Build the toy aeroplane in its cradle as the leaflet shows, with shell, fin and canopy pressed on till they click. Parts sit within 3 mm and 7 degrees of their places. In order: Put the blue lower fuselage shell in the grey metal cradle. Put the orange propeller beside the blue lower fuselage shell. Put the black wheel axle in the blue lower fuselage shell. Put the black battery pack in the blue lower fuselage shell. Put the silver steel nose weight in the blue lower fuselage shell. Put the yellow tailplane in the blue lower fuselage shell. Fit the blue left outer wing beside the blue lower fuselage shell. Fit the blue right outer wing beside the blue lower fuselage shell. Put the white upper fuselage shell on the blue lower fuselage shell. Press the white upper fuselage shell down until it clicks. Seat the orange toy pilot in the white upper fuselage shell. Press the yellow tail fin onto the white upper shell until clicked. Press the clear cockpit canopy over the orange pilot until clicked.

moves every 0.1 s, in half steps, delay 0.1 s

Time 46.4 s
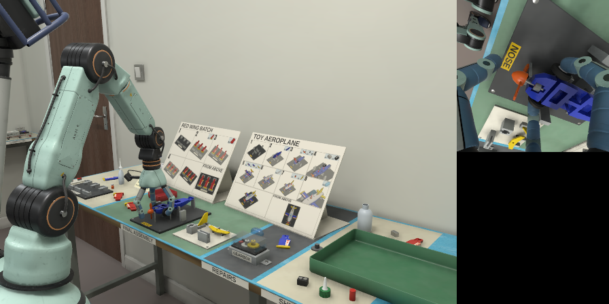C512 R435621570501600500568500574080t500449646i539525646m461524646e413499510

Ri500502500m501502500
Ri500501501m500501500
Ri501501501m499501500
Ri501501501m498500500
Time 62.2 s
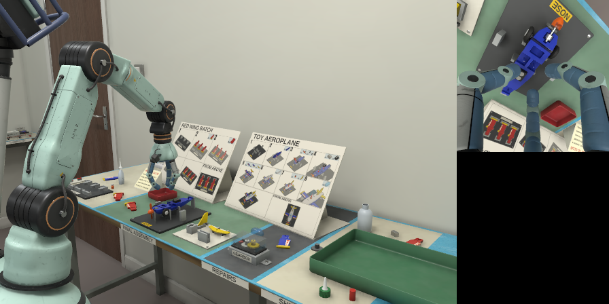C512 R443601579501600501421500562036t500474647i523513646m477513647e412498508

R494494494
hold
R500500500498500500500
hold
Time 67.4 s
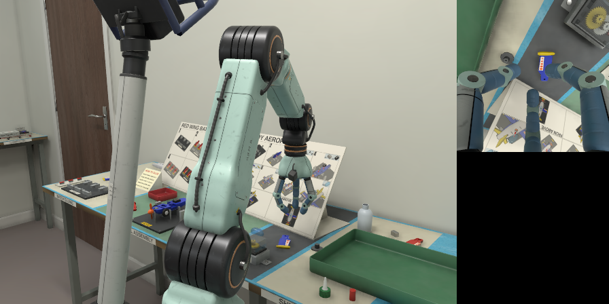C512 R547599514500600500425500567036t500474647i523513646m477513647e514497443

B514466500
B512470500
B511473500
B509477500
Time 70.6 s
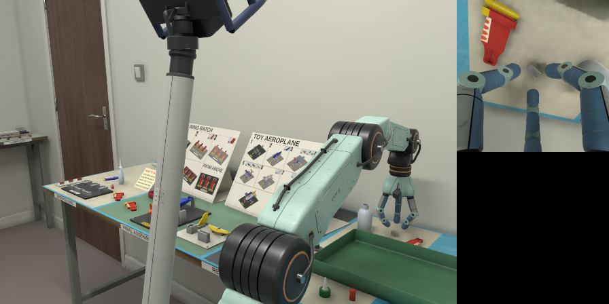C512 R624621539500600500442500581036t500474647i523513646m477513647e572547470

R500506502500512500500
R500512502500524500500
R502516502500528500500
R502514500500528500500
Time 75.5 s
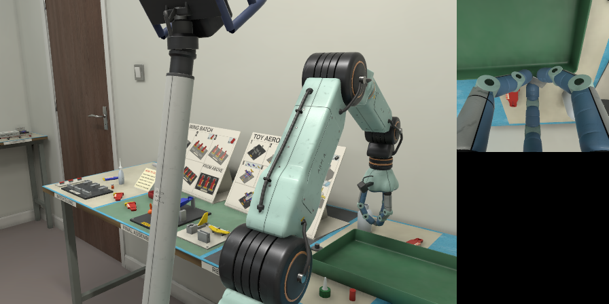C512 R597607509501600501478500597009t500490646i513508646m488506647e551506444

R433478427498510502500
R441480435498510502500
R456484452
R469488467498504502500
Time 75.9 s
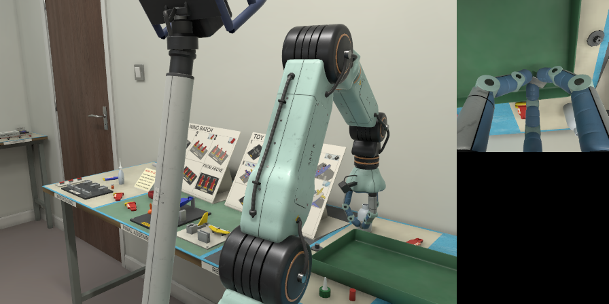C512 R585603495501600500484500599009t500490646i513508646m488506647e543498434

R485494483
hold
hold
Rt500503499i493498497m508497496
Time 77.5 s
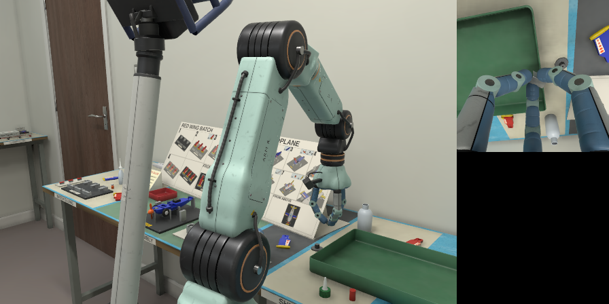C512 R564602500500600500485500599009t500490646i512508646m489506646e523496436

B487535500
B486537500
B486537500
B486538500
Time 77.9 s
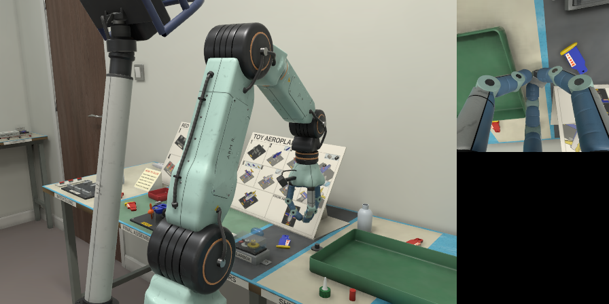C512 R548602506500600500485500599009t500490646i512508646m489506646e508496442

B486539500
B485539500
B485538500
B486537500
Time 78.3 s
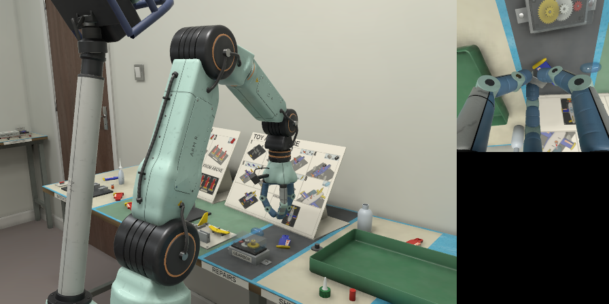C512 R531602512500600499485501599009t500490646i512508646m489506646e491496449

B487536500
Ri493497497m509498496 B487534500
B488532500
B489529500
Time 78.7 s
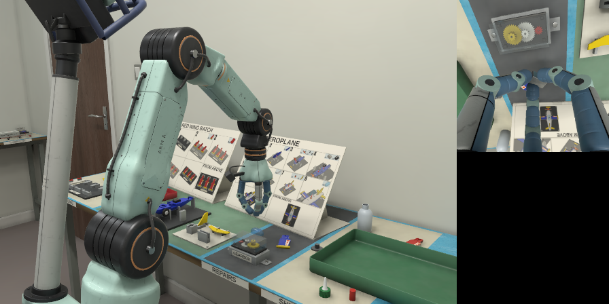C512 R516602518500600499485501599009t500490646i513508646m489507646e475496455

B490527500
B491524500
B492521500
B493518500
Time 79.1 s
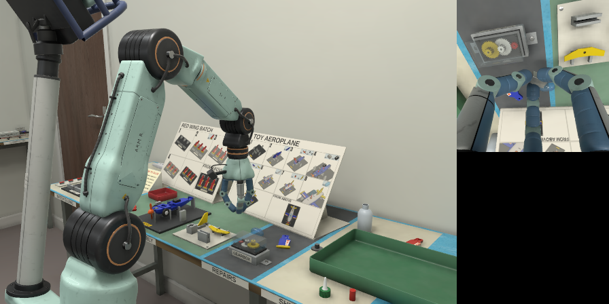C512 R505602523500600499485501599009t500490646i513508646m489507646e463496460

B495514500
B496511500
B497507500
hold
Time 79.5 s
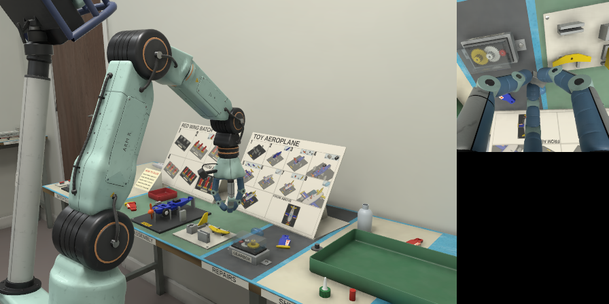C512 R499602525500600499485501599009t500490646i513508646m489507646e457496462

hold
hold
hold
hold
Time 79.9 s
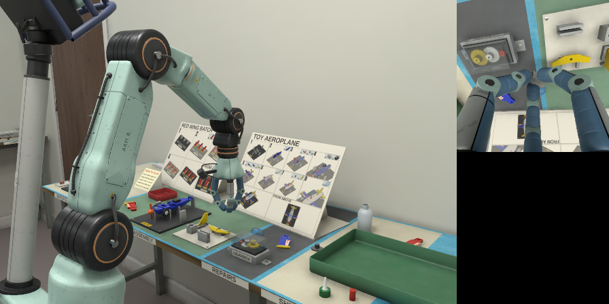C512 R499602525500600500485500599009t500490646i513508646m489507646e456496463

R483502515500494500500
R467504531500488500500
R448506550500480500500t500502499i492498496m508497496
R435506561500476500500
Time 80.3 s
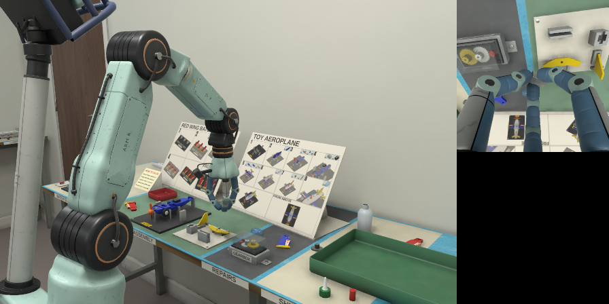C512 R494603530500600499479501598009t500490646i513508646m489507646e456496464

R425508569500474500500
R419510573502470500500
R419510575502470502500
R419508575502470502500
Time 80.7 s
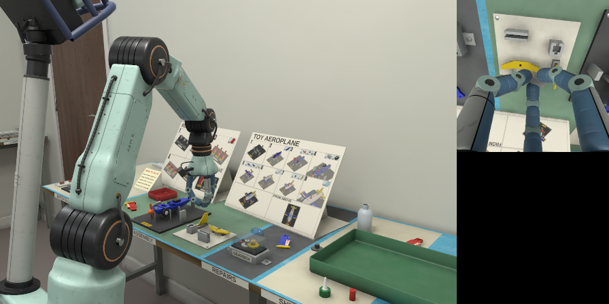C512 R477605545501600499459501591009t500490646i512508646m489506646e455499471

R419510577500470502500
R419510577500470502500
R419510577502470502500
R419510573502470500500
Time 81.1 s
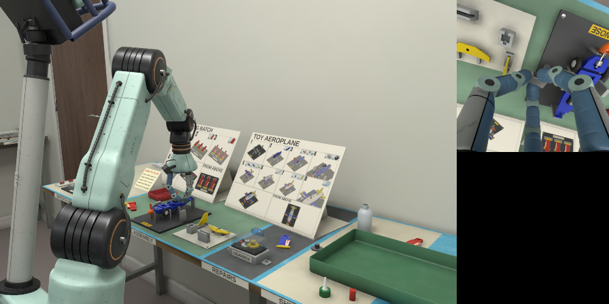C512 R459607561500600499439501579009t500490646i512508646m489506646e452504483

R427512567502472500500
R437518557502474502500
R462528536
R483532515502496500500
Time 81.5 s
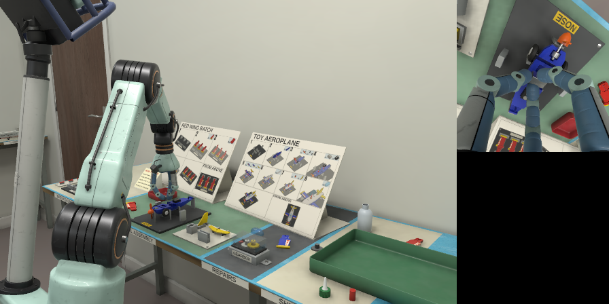C512 R444610575500600499425501566009t500490646i512508646m489506646e446511494

R496520504
R500506500
hold
R502500500
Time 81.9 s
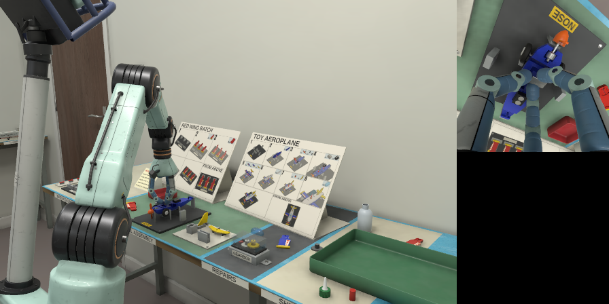C512 R443614576500600500424500565009t500490646i512508646m489506646e446513497

hold
hold
R498502498
R498506498500498500500
R498506498
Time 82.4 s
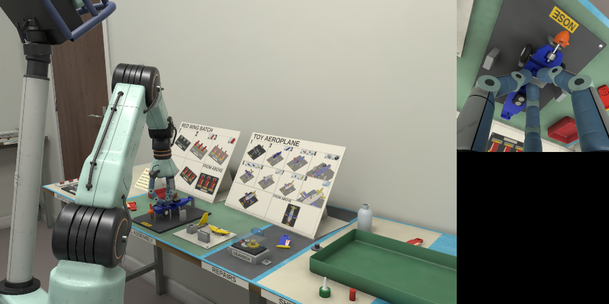C512 R443614575500600500424500565009t500490646i512508646m489506646e446513497

R500506498
R500506500
R500506500
R500504500
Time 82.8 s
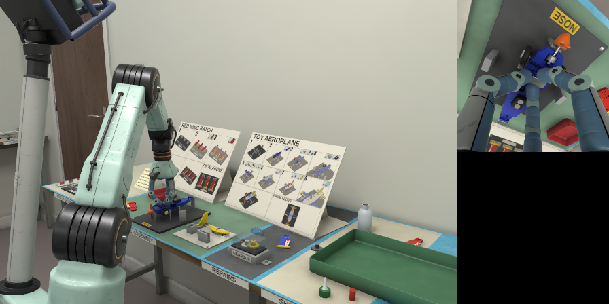C512 R443616575500600500424500565009t500490646i512508646m489506646e446513497

hold
Ri493498497
hold
Rt500502499i494498498m506498497
Rt500501500i498499499m502499499
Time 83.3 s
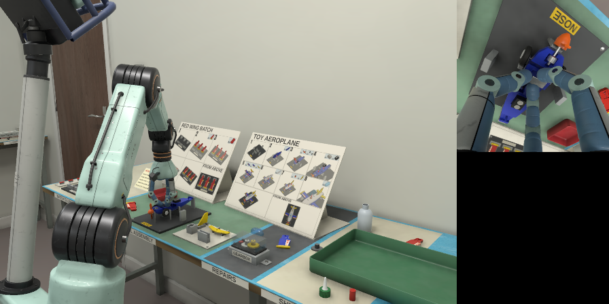C512 R443616575500600500424500565009t500490646i512508646m489506646e446513497

Rt500499500i501500500m499501500
Rt500497500i503502500m497502500
Rt500494500i504503500m496503500
Rt500492500i505503500m495503500
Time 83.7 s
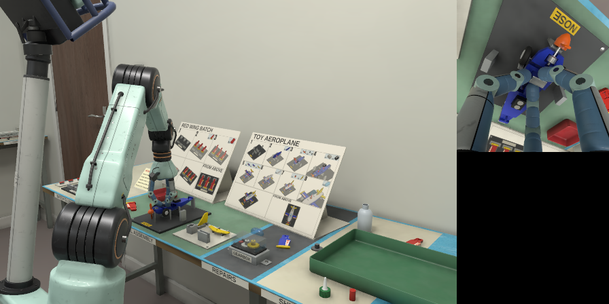C512 R443616575500600500424500565013t500488646i515509646m487507646e446513497

Rt500493500
hold
Rm498501501
Rm498501501
Ri501500501
Ri499499501
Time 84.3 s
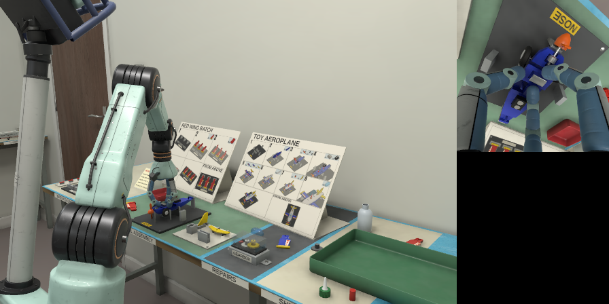C512 R443616575500600500424500565025t500480646i519511646m483510646e446513497

Ri498499501
Ri498499500
Ri498499500
hold
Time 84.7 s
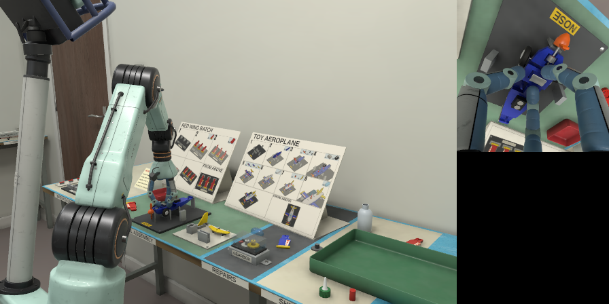C512 R443616575500600500424500565025t500480646i518510647m482510647e446513497

R502500500i498499500
R502484498
R508466496t500495500i504502499m495503500
R537472484500510500500t500483501i516509500m486508500
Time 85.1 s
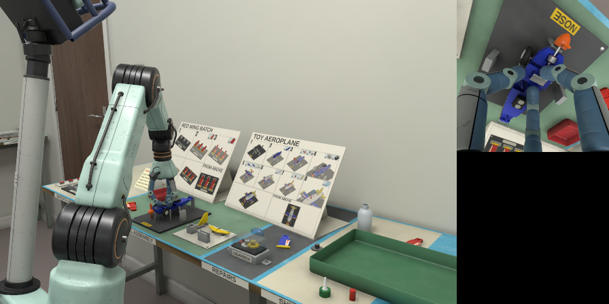C512 R443615575500600500424500565024t500480646i516509647m482510647e446513497

R569490467500522500500t500472501i526515500m476514500
R590502456500530502500t500465500i532518500m470517500
R598508452500530500500t500474499i525514499m476514499
R600508452498530500500m486508499
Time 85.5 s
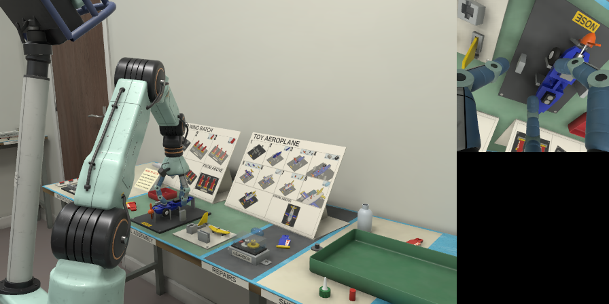C512 R456611569500600500433499575076t500452647i539522647m460523648e451509491

R598508452500530500500
R600510452500532500500
R598510452498530498500i501501500
R592512456498528498500
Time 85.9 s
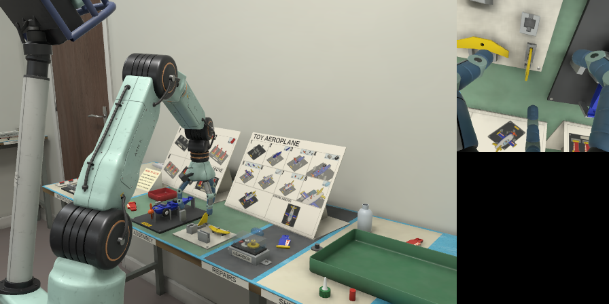C512 R478613559499600501453499588107t500438646i554531646m447531647e458507485

R578518463500526500500
R551526476500518500500
R522532491
R506524496
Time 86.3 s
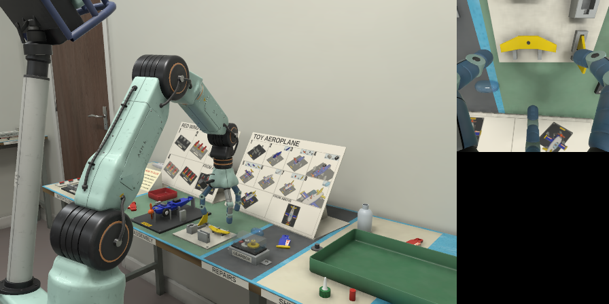C512 R494617551499600500470499595108t500438646i554531646m447531647e464508484

hold
R500500500
hold
hold
R498510500500498498500
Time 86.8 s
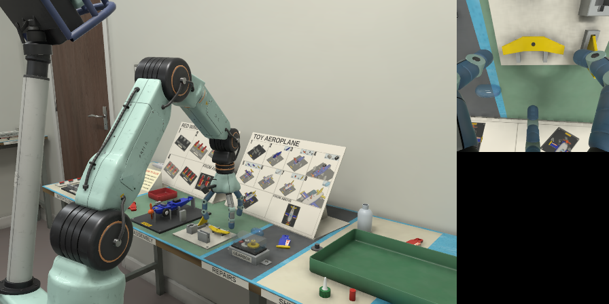C512 R495620551499600500470500595108t500438646i554531646m447531647e465509485

R496520498
R496522498
R498518500
R500518500
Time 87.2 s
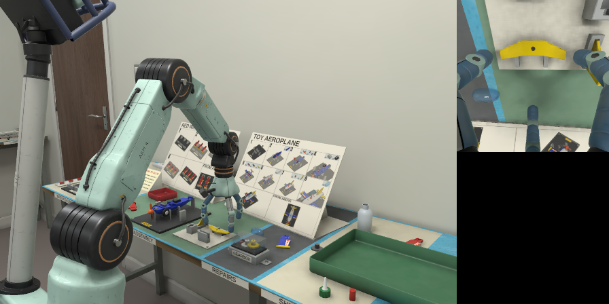C512 R495624550500600500469500595108t500438646i554531646m447531647e465510486

R500518500
R500512500
hold
hold
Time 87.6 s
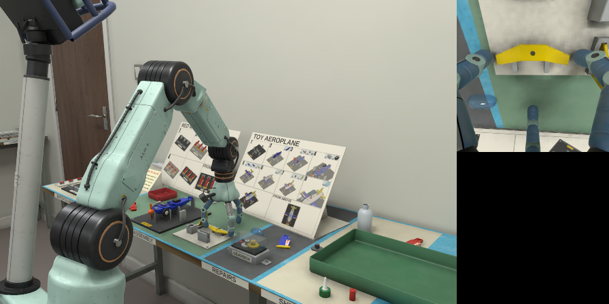C512 R495627550500600500469500595108t500438646i554531646m447531647e466511487

R500500500t500506500i495497500m504498500
hold
Ri495497500m504498500
Ri495497500m504497500
